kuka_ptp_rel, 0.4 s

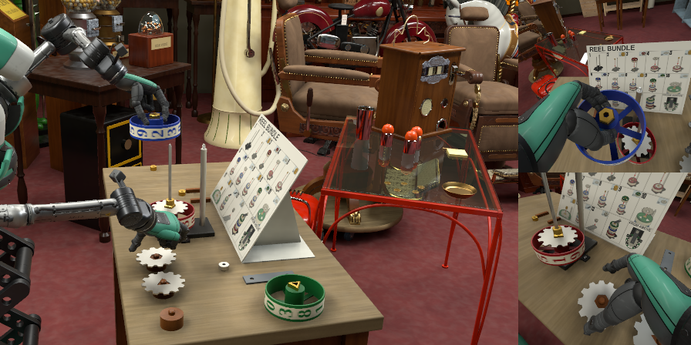R joints 124 94 -122 112 117 -43 -3, 466 -300 66, -10 49 -87, 96 27 4, 96, tips 16 -10 124, 23 99 126, 6 104 125, -10 40 66, -22 39 59. L joints 141 24 -99 109 83 -77 122, 494 -51 296, 22 -41 -89, -90 -44 -2, 34, tips 15 -23 124, 24 -71 125, 6 -72 125, -10 -43 56, -22 -42 51. Torso joints 204. Base. Camera 308 -1595 736, 28 89 -35, 96 -28 5

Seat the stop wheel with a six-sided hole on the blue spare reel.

R: PTP_REL {A1 0.02, A2 0.08, A3 0.03, A4 0.04, A5 -0.01, A6 -0.05, A7 -0.01}
R: GRIP(95.7)
L: PTP_REL {A1 0.04, A2 -4.11, A3 0.66, A4 -3.49, A5 0.68, A6 -0.54, A7 0.51}
L: GRIP(19.5)
